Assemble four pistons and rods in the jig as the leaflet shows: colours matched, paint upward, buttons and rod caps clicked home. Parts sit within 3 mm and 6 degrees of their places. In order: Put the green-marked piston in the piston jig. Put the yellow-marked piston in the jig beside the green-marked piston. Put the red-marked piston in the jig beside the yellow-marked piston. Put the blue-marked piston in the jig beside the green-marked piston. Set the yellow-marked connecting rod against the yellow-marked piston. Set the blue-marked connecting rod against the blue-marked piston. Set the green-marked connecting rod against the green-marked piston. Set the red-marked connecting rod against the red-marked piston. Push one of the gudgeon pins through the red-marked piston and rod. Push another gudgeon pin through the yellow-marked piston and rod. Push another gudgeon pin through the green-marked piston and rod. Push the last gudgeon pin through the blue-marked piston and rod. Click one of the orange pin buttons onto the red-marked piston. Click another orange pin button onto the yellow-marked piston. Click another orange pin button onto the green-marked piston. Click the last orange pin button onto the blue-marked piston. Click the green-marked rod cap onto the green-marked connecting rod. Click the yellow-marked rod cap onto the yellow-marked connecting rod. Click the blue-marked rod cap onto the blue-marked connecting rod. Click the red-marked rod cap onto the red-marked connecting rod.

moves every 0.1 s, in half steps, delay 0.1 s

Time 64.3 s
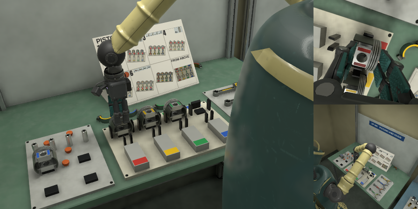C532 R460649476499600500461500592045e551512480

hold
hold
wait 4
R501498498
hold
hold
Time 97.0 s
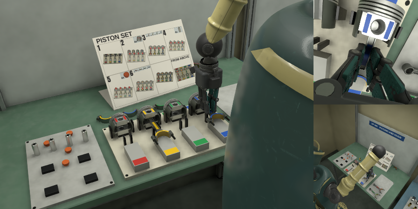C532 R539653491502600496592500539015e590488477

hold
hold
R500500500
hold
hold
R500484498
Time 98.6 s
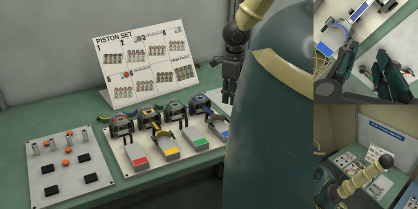C532 R561643488502600498554500584038e624484473

R579516487500438502500e584516490
R581516487500438500500e585518486
R579516487502438500500e582518483
R577518488502440500500e576518482
R571522489500446500500
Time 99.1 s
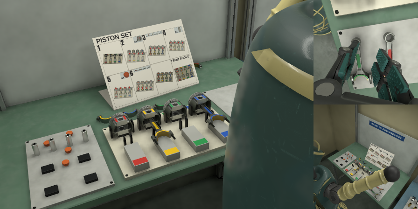C532 R583647485500600500498500600038e648489469

R552524492500460500500
R530522495500478498500
R512514497500490498500
hold
hold
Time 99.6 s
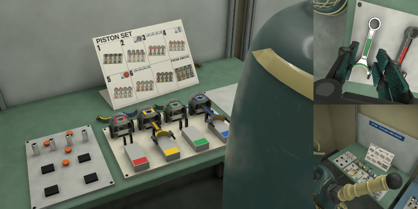C532 R595653483500600499467500594038e657493468

hold
R496510501
R494524501e487518522
R496536499501502498500e487526530
R498540499
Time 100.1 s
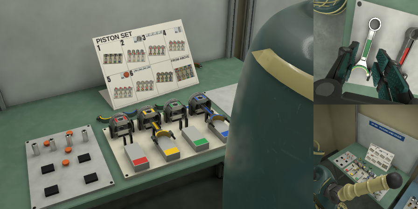C532 R594655483500600500467500594038e656494470

R500532498
R498520499
R498508499
R500502498
hold
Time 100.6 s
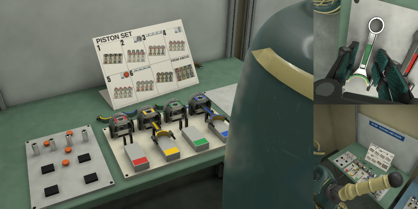C532 R594662483501600500468500595038e653500476

hold
R500500500500500500462
hold
hold
hold
hold
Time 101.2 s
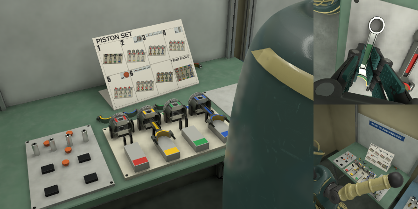C532 R594662483501600500468500595015e653500476

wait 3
R500482500
R500464500
R498436499e518454457
R493414496e525444443
R478406495502510500500e511440442
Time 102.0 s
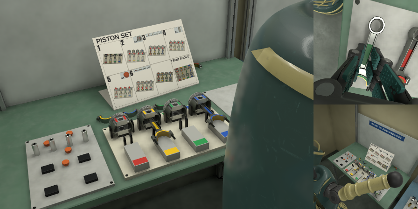C532 R594655483500600500468500595015e655494471

R459414493501524498500e485446456
R428442490499540494500e438456488
R405468490499552494500e391466516
R392488489501558494500e367472528
R392494485501558496500
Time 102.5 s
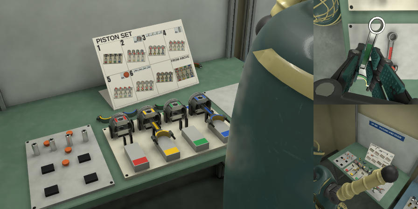C532 R581638481504600500495500600015e644481464

R393498484499558496500
R392498485497560497500
R390498485497560497500e387502510
R392498485497560495500e397506508
R392498485495560497500e405510506
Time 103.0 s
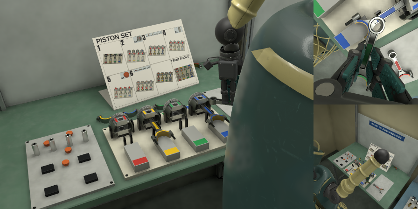C532 R552637478508600496548500588015e609477468

R392498485495560497500e410512503
R392504485495560497500e412516502
R398514485496556499500e415522504
R422536490496542501500e422532510
R451556493498528500500e435542520
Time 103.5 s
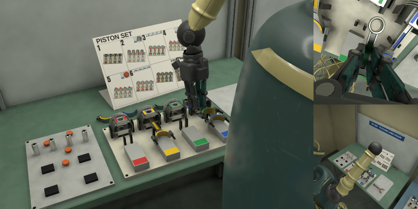C532 R524638474508599487587499550015e584480469

R479554497498514500500e456538521
R494538499e475526514
R500518500
hold
hold
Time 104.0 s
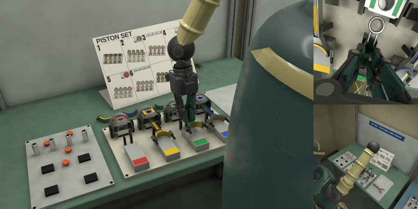C532 R518650473506599485592500539015e573488472

hold
hold
R500502498
R500506498
R498506500
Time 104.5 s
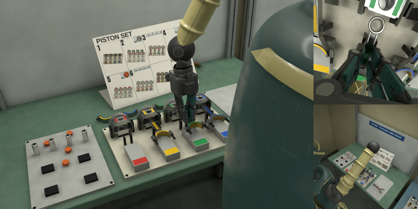C532 R518650473506599485592500539015e572488473

R497502503
R497498505
R499494504
R497494505
R497494505
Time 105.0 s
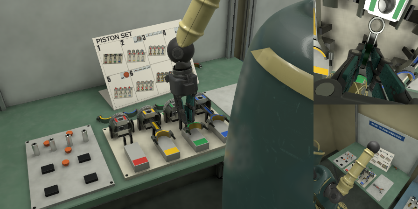C532 R518651474506599485592500539015e572489473

R497498505502500501500
R497502505507500503500
R497504505509500504500
R497506505509500504500
R497506507509500502500
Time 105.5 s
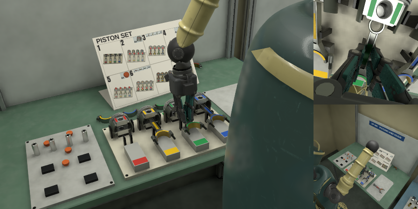C532 R517651476504599489592500539015e569488471

R496502509507500503500
R494500510504500501500
R496498509
R496498509502500501500
R496500511
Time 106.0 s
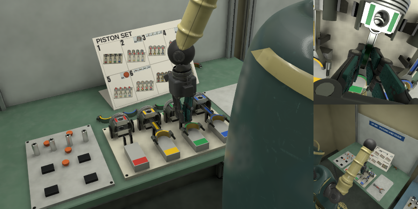C532 R516653478503600494592500539015e564487468

R496500509
R496498507
R497498505
hold
hold
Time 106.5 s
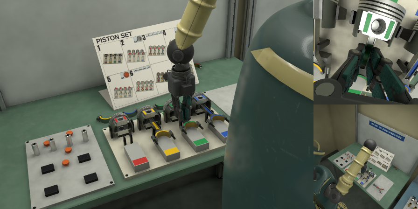C532 R515653480502600495592500539015e564487469

R500500500502500500515
hold
R500498500500500500500
hold
R500500500
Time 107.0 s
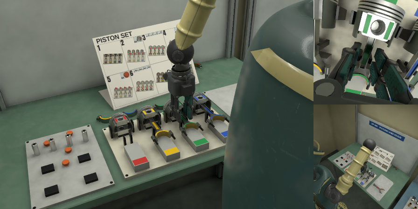C532 R515653480502600496592500539030e564487468

hold
hold
hold
hold
R500484500
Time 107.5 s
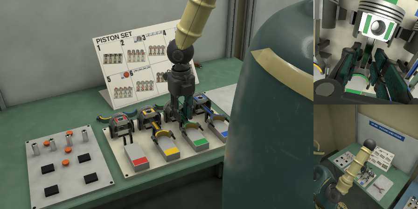C532 R515653481502600496592500539030e564487468

R502466500500498500500e530482497
R513446501500492500500e554470495
R529438510500482500508e573466495
R558452519500464500500e592476507
R583476528500448500500e606492522
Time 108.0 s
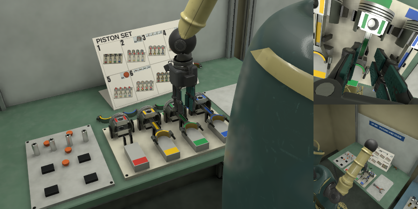C532 R518643481502600496589500545031e574481467

R596494533500440500500e611504527
R597500535502440500500e611512525
R596502533502438501500
R594502531502438501500
R596502531502440500500
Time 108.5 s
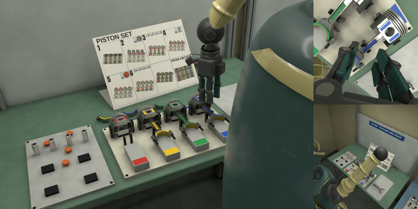C532 R542640490502600498554501584038e605482473

R596502533500440500500e625528507
R594502533500438500500e632534503
R596502531500438500500e629538496
R596508531502440500500e623540489
R591516530502442500500e612544488
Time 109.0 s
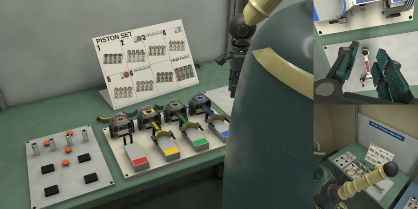C532 R568641498500600499499501600038e640490474

R576534525500452500500
R556550520500464498500
R529548512501480498500
R509534504e494518516
R500516498e496512509
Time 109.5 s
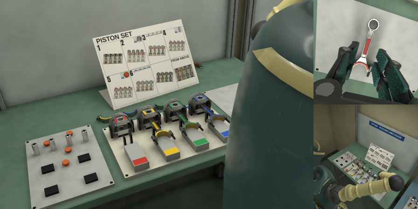C532 R585650504500600500461500592038e658502474

Re497504503
R500500498500500500500
hold
hold
hold
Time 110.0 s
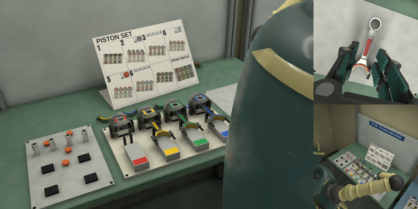C532 R585653504500600500461500592038e658503475

hold
R498510500
R496524501
R496536499500502500500
R498538499
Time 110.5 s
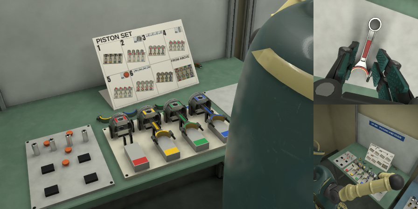C532 R585656504500600500461500592038e656504477

R498532499
R500522500
hold
hold
R498498499
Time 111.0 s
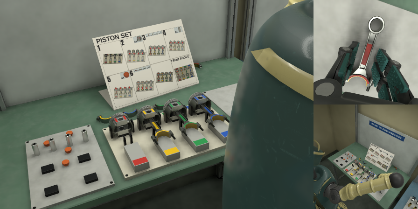C532 R585662504500600500461500592038e652507481

hold
hold
hold
R500500500500500500462
hold
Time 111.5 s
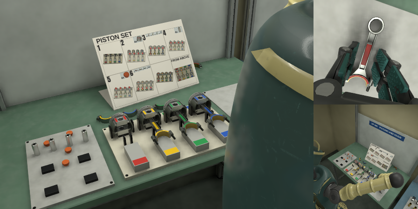C532 R585662504500600500461500592038e651507481

R500498498
R500498498
hold
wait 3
R500482500e514494490
R500460500e524484480
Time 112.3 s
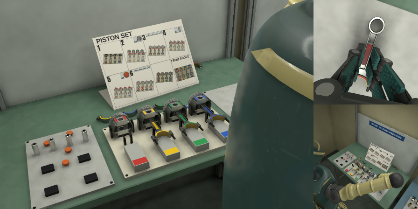C532 R585662504500600500461500592015e652507481

R500430498e531466464
R495408495e532454453
R474404488500508498500e511450458
R449414477501518498500e477446473
R425444469501528496500e433448493
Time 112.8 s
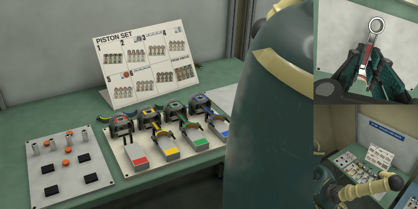C532 R583644503500600500464500593015e658498472

R408472460499534496500e398454510
R401490456499538496500e378462515
R401496454501538498500e373466512
R403498453501538498500e376474507
R401498454500538498500
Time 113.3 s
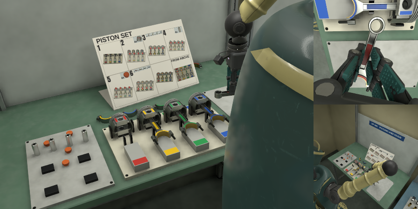C532 R560637494504600500494500600015e631486473

R401498456500538498500
R401498456500538498500
R401496454498538499500e391492491
R401498454498538499500e399500491
R401498456498538499500e402502486
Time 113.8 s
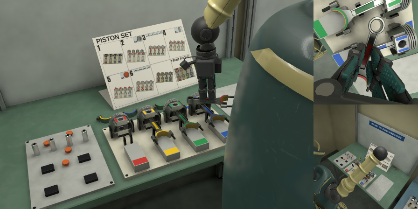C532 R534637481507600498530500596015e598481472

R401498456498538499500e403504482
R399496456498538499500e409504479
R401498454498538499500e412508478
R403498455498538499500e416510477
R403498455498538499500e420512476
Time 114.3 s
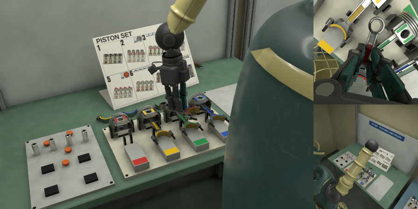C532 R508637470508599494561500579015e572481466

R401498456498538499500
R401498456496538499500
R401502456496538499500
R405510457496536501500e428524476
R424534467498528500500e433536487
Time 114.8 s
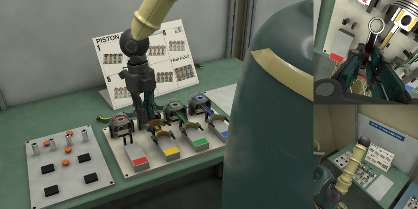C532 R482637458507599488585500553015e550485459

R449554477498520500500
R475554490
R491538498
R500518500
hold
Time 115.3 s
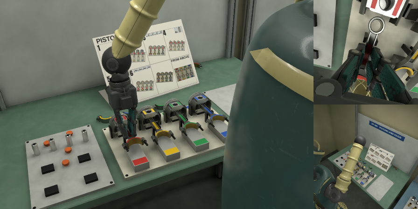C532 R469649453506599486592500539015e536494457

hold
hold
R502500500
R502502500
R504506499
R502506501
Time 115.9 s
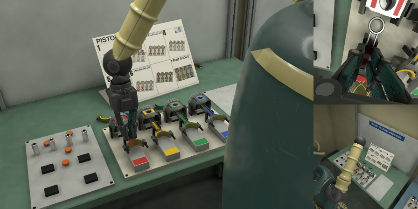C532 R470650453505599486592501539015e536495457

R499504504
R497498505
R497496505
R497494505
R497494507
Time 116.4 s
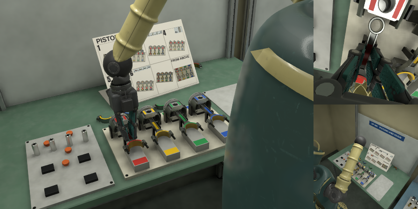C532 R470651454505599486592501539015e536496458

R497496507
R499500504504502501500
R499504504509502502500
R497506505509500504500
R496506507509498504500
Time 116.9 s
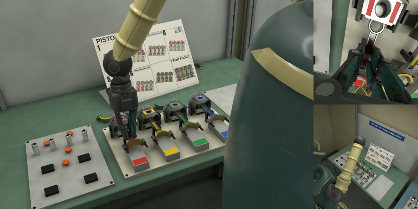C532 R469651455504599489592500538015e534495456

R496502509507500503500
R496500509504500501500
R496500509
R496500509502500501500
R496498511
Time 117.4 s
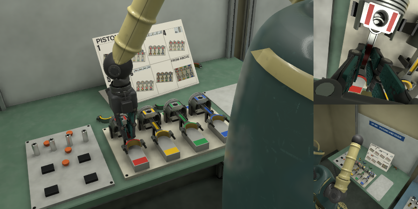C532 R468653458502600494592500539015e531494453

R496498509
R496498509
R497498507502500500500
hold
hold
